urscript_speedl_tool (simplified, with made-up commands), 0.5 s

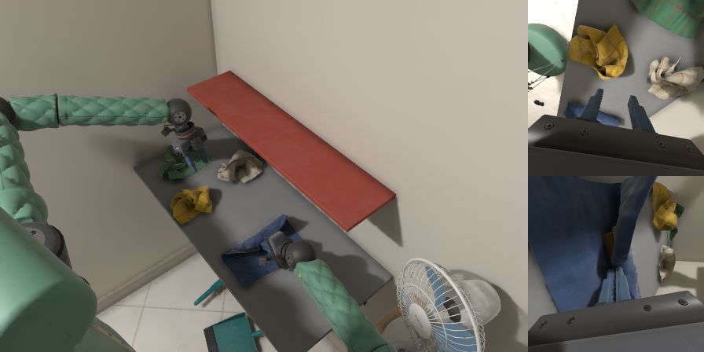R 6 1132 764, -48 64 60, -40 -77 50, 3. L -225 992 1006, 23 96 -15, 59 -1 81, 45. Base. Camera 1164, 0 72 69, 100 0 0

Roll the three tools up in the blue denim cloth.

right: speedl(in_tool([0.000, 0.000, 0.000, 0.00, 0.00, 0.00]), a=5)
right: rq_move(245)
left: speedl(in_tool([-0.023, -0.005, 0.013, 0.03, -0.05, -0.18]), a=5)
left: rq_move(158)
set_base([0.000, 0.000, 0.000])
